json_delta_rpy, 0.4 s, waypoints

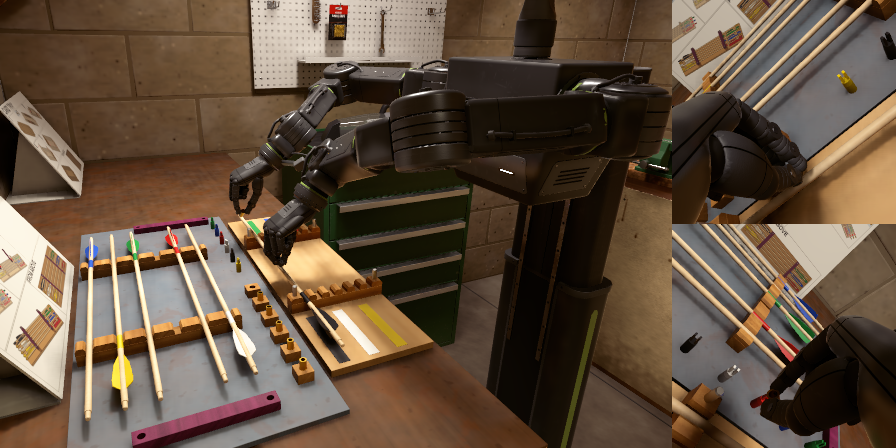R 500 -318 95, 15 -10 -98, 99 -2 15, 0, tips 13 30 104, 14 48 106, 5 37 58, -8 35 51, -18 34 46. L 481 -118 59, 0 0 -100, -100 0 0, 0, tips 12 -37 104, 21 -42 105, 5 -43 105, -8 -35 51, -18 -34 46. Base. Camera 734 658 445, -40 -84 -36, -91 42 1

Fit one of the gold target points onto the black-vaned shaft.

{"right": {"position": {"x": -21.5, "y": -104.6, "z": -3.5}, "rotation": {"roll": -23.5, "pitch": 1.5, "yaw": -2.8}, "grip": 0.01, "thumb": {"thumb_x": 0.7, "thumb_y": 5.0, "thumb_z": -1.3}, "index": {"index_x": 0.0, "index_y": -4.8, "index_z": -1.9}, "middle": {"middle_x": 0.0, "middle_y": 0.0, "middle_z": -0.1}, "ring": {"ring_x": 0.0, "ring_y": 0.1, "ring_z": -0.1}, "little": {"little_x": 0.2, "little_y": 0.0, "little_z": -0.1}}, "left": {"position": {"x": 0.1, "y": 0.2, "z": -0.1}, "rotation": {"roll": 0.0, "pitch": -0.1, "yaw": 0.0}, "grip": 0.01, "thumb": {"thumb_x": 0.9, "thumb_y": -4.1, "thumb_z": -2.0}, "index": {"index_x": -1.5, "index_y": 2.2, "index_z": -0.6}, "middle": {"middle_x": -0.1, "middle_y": 1.8, "middle_z": -0.9}, "ring": {"ring_x": -0.3, "ring_y": 0.0, "ring_z": -0.5}, "little": {"little_x": 0.3, "little_y": 0.0, "little_z": 0.0}}, "base": {"forward": -0.1, "left": 0.0, "turn_left": 0.0}}
